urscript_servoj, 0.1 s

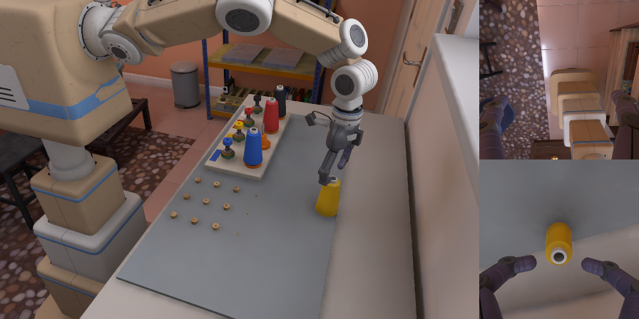R joints 26 117 -75 72 -50 36 83, 60 -750 982, 0 0 -100, 94 -33 0, 51, tips 0 -34 132, 0 33 133. L joints 119 3 -121 74 -70 35 -111, 454 134 1057, 0 0 -100, 0 -100 0, 126, tips 0 75 146, 0 -74 147. Torso joints 549. Base. Camera -581 -748 1480, 75 27 -60, 34 -94 0
servoj([0.4485, 2.0370, -1.3071, 1.2616, -0.8716, 0.6294, 1.4444]) # right
rq_move(152) # right
set_thumb([0.000, -0.034, 0.132]) # right
set_index([0.000, 0.033, 0.133]) # right
servoj([2.0834, 0.0561, -2.1177, 1.2836, -1.2154, 0.6171, -1.9437]) # left
rq_move(0) # left
set_thumb([0.000, 0.075, 0.146]) # left
set_index([0.000, -0.074, 0.147]) # left
set_torso([0.549])
set_base([0.000, 0.000, 0.0000])

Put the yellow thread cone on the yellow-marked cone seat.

servoj([0.4622, 2.0148, -1.3277, 1.2552, -0.8569, 0.6148, 1.4501]) # right
set_index([0.000, 0.034, 0.132]) # right
set_base([0.000, 0.000, 0.0001])
